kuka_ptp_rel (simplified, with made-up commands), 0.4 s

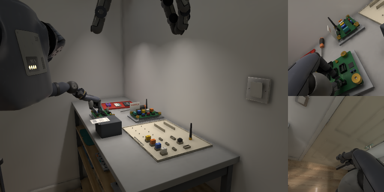R joints 118 73 -77 131 91 -95 58, 400 -271 453, 0 0 -100, 100 0 0, 96, tips 15 -12 123, 21 106 124, 4 106 125, -13 107 122, -28 104 102. L joints -48 14 60 109 64 -44 -25, 175 606 51, 16 9 -98, -87 -47 -18, 0, tips 15 -43 122, 16 -55 126, 7 -45 62, -10 -43 56, -22 -42 51. Torso joints 819. Base. Camera 390 -573 414, 6 97 -21, 100 -6 0

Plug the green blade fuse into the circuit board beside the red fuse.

R: PTP_REL {A1 0.00, A2 0.05, A3 0.01, A4 0.00, A5 0.01, A6 0.01, A7 -0.05}
L: PTP_REL {A1 -0.27, A2 0.30, A3 0.38, A4 0.41, A5 -0.15, A6 -0.64, A7 0.75}
